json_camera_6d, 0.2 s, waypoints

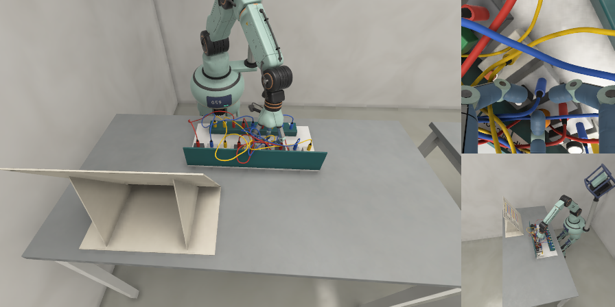R 144 -46 856, -1 76 65, 95 -19 24, 28, tips 0 -22 133, 19 11 133, -19 11 133. Base. Camera 688, -2 -67 -74
{"arm": {"position": [0.144, -0.046, 0.856], "rotation": [-0.307, -0.621, 0.722, 0.952, -0.192, 0.239], "gripper": 0.028, "thumb": [0.000, -0.022, 0.133], "index": [0.019, 0.011, 0.133], "middle": [-0.019, 0.011, 0.133]}, "base": [0.000, 0.000, 0.000]}

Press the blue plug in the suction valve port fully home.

{"arm": {"position": [0.144, -0.044, 0.860], "rotation": [-0.307, -0.622, 0.720, 0.952, -0.194, 0.238], "gripper": 0.029, "thumb": [0.000, -0.023, 0.133], "index": [0.019, 0.011, 0.132], "middle": [-0.020, 0.011, 0.133]}, "base": [0.000, 0.000, 0.000]}
